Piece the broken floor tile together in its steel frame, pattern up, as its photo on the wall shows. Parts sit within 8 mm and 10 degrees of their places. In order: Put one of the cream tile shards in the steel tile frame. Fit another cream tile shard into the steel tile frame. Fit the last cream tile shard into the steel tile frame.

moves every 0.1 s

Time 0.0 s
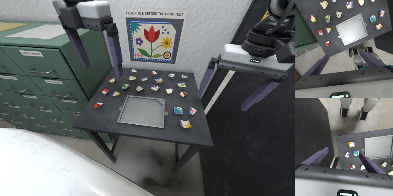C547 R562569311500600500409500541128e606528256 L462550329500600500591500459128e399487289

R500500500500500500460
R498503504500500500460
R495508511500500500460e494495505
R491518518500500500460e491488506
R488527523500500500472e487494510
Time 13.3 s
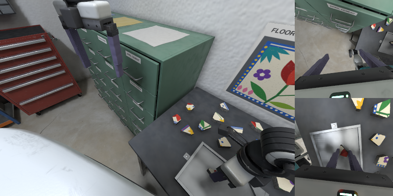C547 R564619267500600500591500542037e625552224 L462550329500600500591500459128e399486289

R500500500500499500519
hold
hold
hold
hold
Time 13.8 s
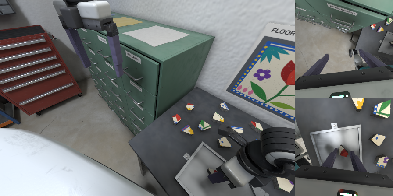C547 R564619267500600500590500543056e625552224 L462550329500600500591500459128e399486289

hold
hold
R500497500
R500491500
R504487499500499500500
R510486499500496500500
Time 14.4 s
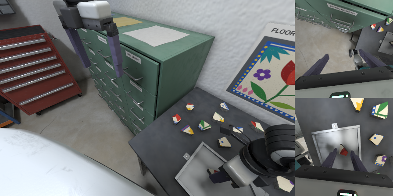C547 R565616267500600500590500543056e626550223 L462550329500600500591500459128e399486289

R525490497500491501500
R543496495500486500500e512485458
R555500494500483500500
R561500493500481500500
R563500492500480500500
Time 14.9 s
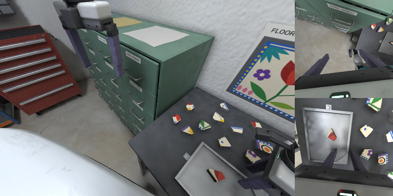C547 R588613264500600500576500565056e630544202 L462550329500600500591500459128e399487289

R564500492500480500500
R559500493500481499500
R552500494500483499500
R537503496500487499500
R520506498500492499500
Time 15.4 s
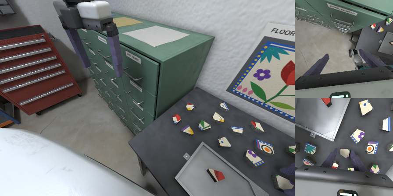C547 R617614261499600500551500586056e629541187 L462550329500600500591500459128e399487289

R508505499
hold
hold
hold
hold
R498506501
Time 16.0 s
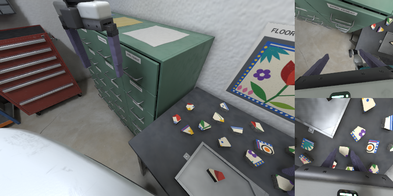C547 R619615260500600500549500587056e629541186 L462550329500600500591500459128e399487289

R496511502
R497513501
R499511501
R500507500
hold
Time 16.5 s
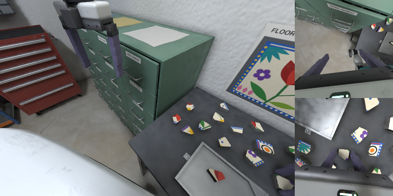C547 R618621261500600500549500587056e629542188 L462550329500600500591500459128e399487289

hold
hold
R500499500500500500460
R500499500500500500460
R500500500500500500460
hold
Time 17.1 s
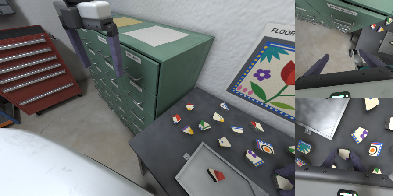C547 R618621261500600500549500587050e629542187 L462550329500600500591500459128e399487289

hold
R500500500500500500460
R500500500500500500490
R500500500500500500490
R500497500500500500490
R500492500
R499485500500499500500
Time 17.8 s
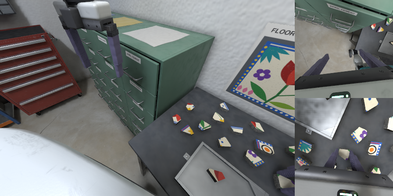C547 R618618261500600500549500587045e629542187 L462550329500600500591500459128e399487289

R496477500500497500500
R487478500500490500500
R471487501500479500500
R456495501500469500500
R445499500500464500500e502501522
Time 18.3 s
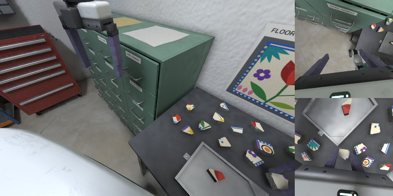C547 R603611261501600500514500599045e630541189 L462550329500600500591500459128e399486289

R438500500500461501500
R436499501500460501500
R436500500499460501500
R436500500499460500500
R440500500500461501500e489506557
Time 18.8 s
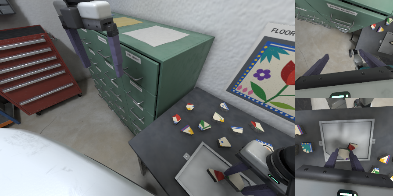C547 R568611261501600500442500581045e629545213 L462550329500600500591500459128e399486289

R448501500500464501500
R463502500500473501500
R479505500500485501500
R491506500500494501500
hold
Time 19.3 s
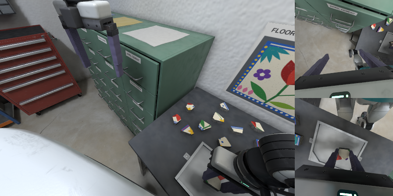C547 R554613261500600500417500556045e623548231 L462550329500600500591500459128e399486289

hold
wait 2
R500502500
R500503500
R500504500500499500500
R500505500
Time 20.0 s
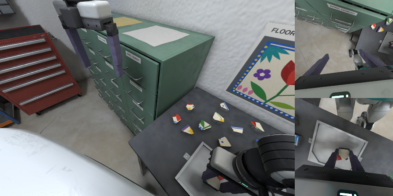C547 R554614261500600500417500556045e623548230 L462550329500600500591500459128e399486289

R500506500
R501506500
R501505500
R500505500
R500505500
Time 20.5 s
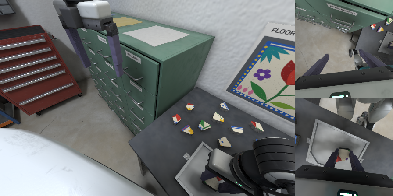C547 R555617261500600500417500556045e623550230 L462550329500600500591500459128e399486289

R500505500
R500506500
R500504500
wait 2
R500501500500500500514
hold
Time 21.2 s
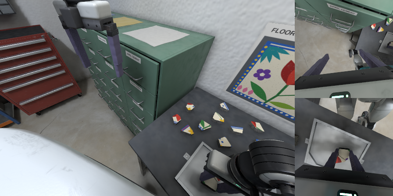C547 R555619261500600500417500556045e623551230 L462550329500600500591500459128e399486289

hold
hold
hold
hold
R500498500
R500493500
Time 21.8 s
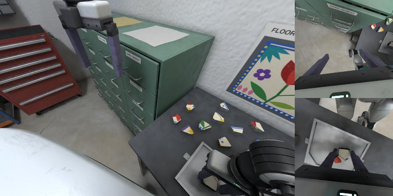C547 R555619261500600500417500556059e623551230 L462550329500600500591500459128e399486289

R502488501
R509486502500501500500
R520487505500502500500
R537493510500504500500
R553498514500505500500
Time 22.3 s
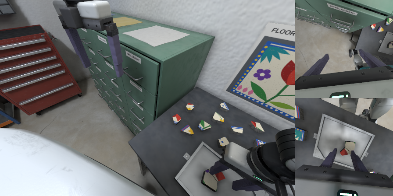C547 R567613264500600500419500559059e627547222 L462550329500600500591500459128e399486289

R562500516500506500500
R565500517500506499500
R566500517500505499500
R566500518500505499500
R566500518500506499500
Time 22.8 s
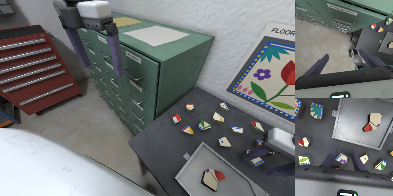C547 R602613274499600500426500567059e630543204 L462550329500600500591500459128e399486289

R566500518500506499500
R566501518501505499500e500497503
R566500518501505499500e500495508
R566500518500506499500
R564500519500506499500
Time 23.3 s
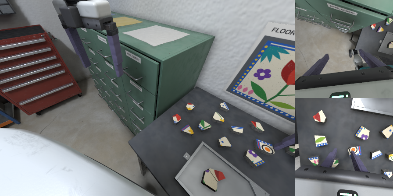C547 R639613283498600500434499575059e630541207 L462549329500600500591500459128e399486289

R558501517500505498500
R548501514501504498500
R531503509501503498500
R515505505
R505505503
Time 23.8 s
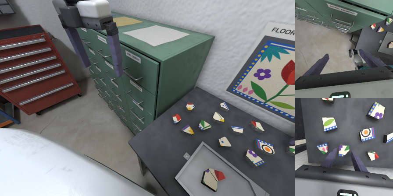C547 R657614288499600500438499578059e628542218 L462549329500600500591500459128e399486289

hold
hold
hold
R500505501
R500510501
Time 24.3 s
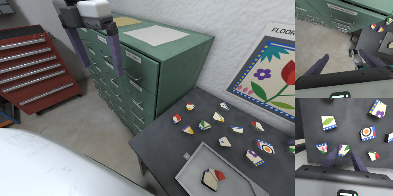C547 R657616288500600500438500578059e628543219 L462549329500600500591500459128e399486289

R499513500
R499512500
R500507500
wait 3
R500500500500500500460
R500500500500500500460
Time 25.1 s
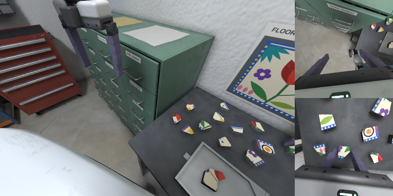C547 R657620288500600500438500578059e628545219 L462549329500600500591500459128e399486289

R500500500500500500460
hold
R500500500500500500490
R500500500500500500490
R500497500500500500490
R500492500
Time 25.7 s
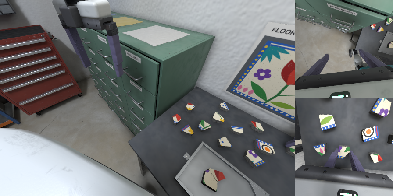C547 R657620288500600500438500578046e628545219 L462549329500600500591500459128e399486289

R498484500500499500500
R495475500500498500500
R484476498500492500500
R467487495500484500500
R452496491499477500500
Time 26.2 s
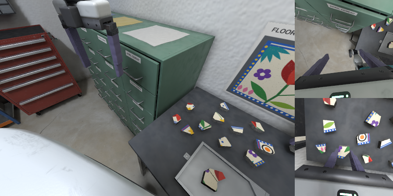C547 R649610287501600501428500570046e629541214 L462549329500600500591500459128e399486289

R441499490499473501500
R435500489499471501500
R433500489499471501500
R433500489499471501500
R433501489499471502500e500498503
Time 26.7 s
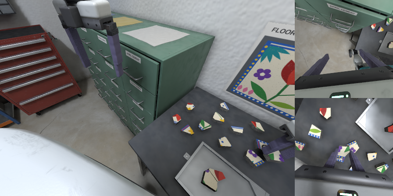C547 R615610281501600500403501523046e630542208 L462549329500600500591500459128e399486289

R433501488500471502500
R433500489500471501500
R433500489499471501500
R433500489499470501500
R433501489499470501500
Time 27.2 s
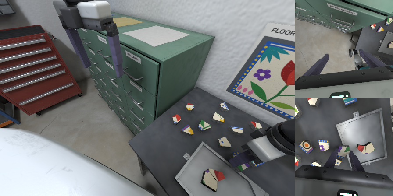C547 R579610275501600500405501469046e628543218 L462550329500600500591500459128e399486289

R433501489500471501500
R437500490500472501500
R444500491500474501500e476502546
R459502493499480501500
R477505496500489501500
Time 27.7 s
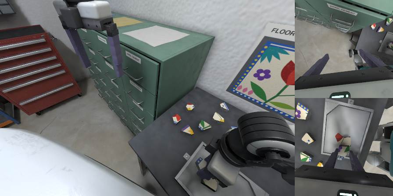C547 R548611270501600500431500428046e618546242 L462550329500600500591500459128e399486289

R490506498500495501500
hold
hold
hold
R500501500
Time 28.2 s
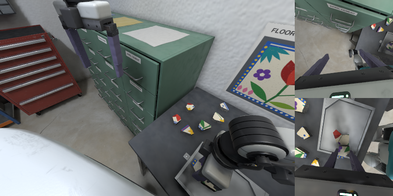C547 R546613269500600500434500424046e616547243 L462550329500600500591500459128e399487289

R498502500
R497503499
R499504500
R500504500
R500504499
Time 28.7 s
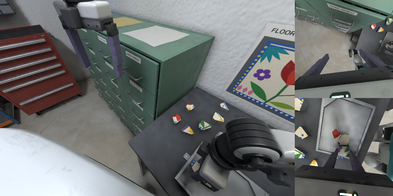C547 R545615269500600500434500425046e616548244 L462550329500600500591500459128e399487289

R500505498
R500505498
R500504499
R500504500
R500504500
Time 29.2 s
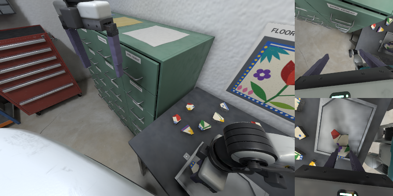C547 R545617269500600500434500425046e616549243 L462550329500600500591500459128e399487289

R501504501
R502504502
R502504502
R501503502
hold
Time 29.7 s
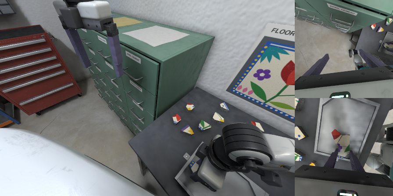C547 R546619269500600500434500425046e616550243 L462550329500600500591500459128e399487289

hold
hold
R500500500500500500516
hold
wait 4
R500497500
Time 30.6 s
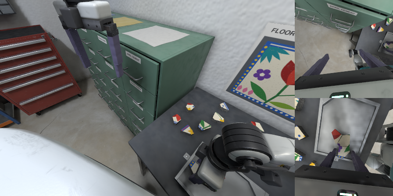C547 R546619270500600500434500425062e616550243 L462550329500600500591500459128e399487289

R500492500
R503488500500504500500
R508486500500510500500
R520489500500521500500
R534495500500534500500
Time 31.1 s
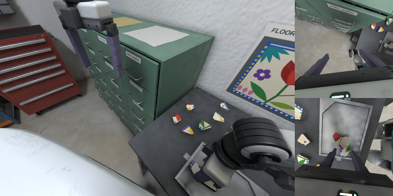C547 R550614269500600500423500437062e619547239 L462550329500600500591500459128e399487289

R544499500500543500500
R549501499499547500500
R551501499499548500500
R552500500500548499500
R552500501500548499500
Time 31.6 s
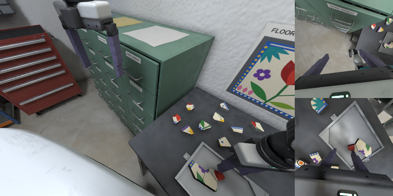C547 R576613270500600500402500519062e628546215 L462550329500600500591500459128e399487289

R552500500500548499500
R552500500500548499500
R551500499500548500500e502492473
R551500500500548500500
R552499500500548499500
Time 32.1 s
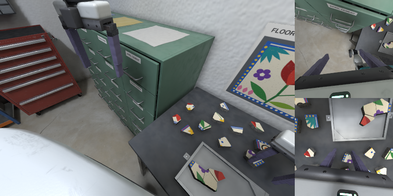C547 R605613270499600500456500590062e630542199 L462550329500600500591500459128e399487289

R552500500500548499500
R551500500500548499500
R551500500500548499500
R552500500500548499500
R552500500500548499500
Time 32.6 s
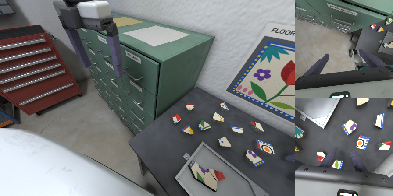C547 R633613269499600500545501589062e630542195 L462550329500600500591500459128e399486289

R552500500500547499500
R551500500500547499500e501497510
R551500500501548499500
R549499501501546499500
R543500501500542499500
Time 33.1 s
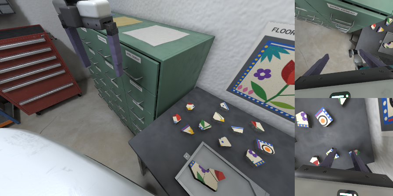C547 R661613269499600500598501520062e630541201 L462549329500600500591500459128e399486289

R532502501500533498500
R518505501500519498500
R507505500500508499500
R502503501
R500501501
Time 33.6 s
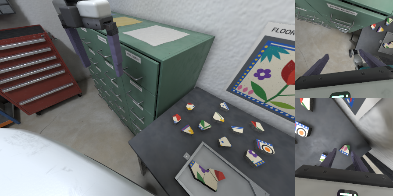C547 R670614269499600500599501485062e630542206 L462549329500600500591500459128e399486289

hold
hold
R500506499
R499511499
R499513499500501500500
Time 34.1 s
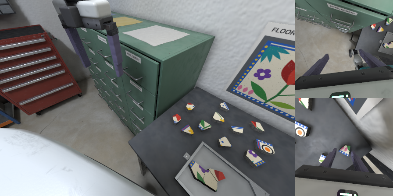C547 R670617269500600500599500486062e630543206 L462549329500600500591500459128e399486289

R500512500
R500507500
R500502500
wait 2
R500500500500500500460
R500500500500500500460
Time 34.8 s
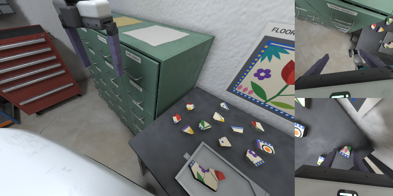C547 R670620269500600500599500485062e630544206 L462549329500600500591500459128e399486289

R500500500500500500460
hold
R500500500500500500460
R500500500500500500490
R500497500500500500490
R500491500500500500490
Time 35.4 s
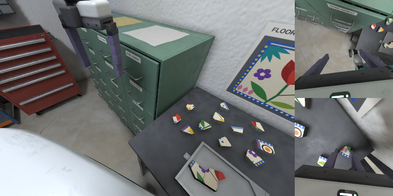C547 R670619269500600500599500485048e630544206 L462549329500600500591500459128e399486289

R498483500
R494475500
R482477499500501500500
R465487497500503500500
R449496495500504501500
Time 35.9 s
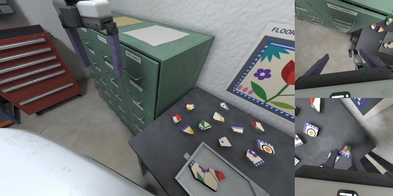C547 R659610268501600500598499482048e630541200 L462549329500600500591500459128e399486289

R438500494500504501500
R432501494499504501500
R430500495499505501500
R431500494500505502500
R431501494500505502500
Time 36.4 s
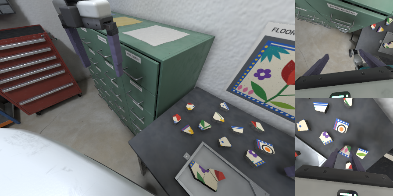C547 R623610265501600501596499474048e630541190 L462549329500600500591500459128e399486289

R431501494500505501500e501498506
R431501495499505501500
R430500495499505502500
R430500495500504502500
R431500495500504501500
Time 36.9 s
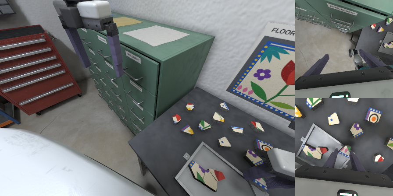C547 R585610262501600501594499465048e630542199 L462550329500600500591500459128e399486289

R431501495499505501500
R431501494499505501500
R431500494500505501500
R435500495500504501500e474511567
R441500495500504501500
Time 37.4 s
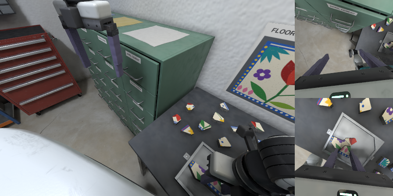C547 R549611259501600500591499458048e622550233 L462550329500600500591500459128e399486289

R456502496500504501500
R475506498
R490506500
R497503500
hold
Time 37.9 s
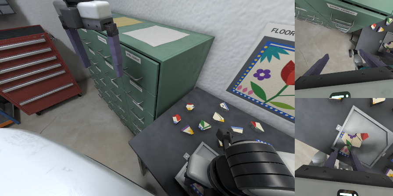C547 R539613258500600500589500455048e613554246 L462550329500600500591500459128e399486289

hold
hold
R501501499500501500500
R501502498500502500500
R501504498
R500505500
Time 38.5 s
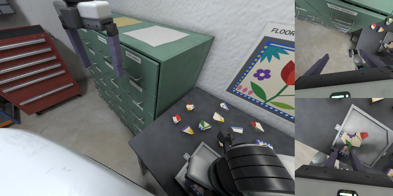C547 R539614257500600500588500453048e613554245 L462550329500600500591500459128e399486289

R500505501
R500504501
R501504501
R501504500
R500504500
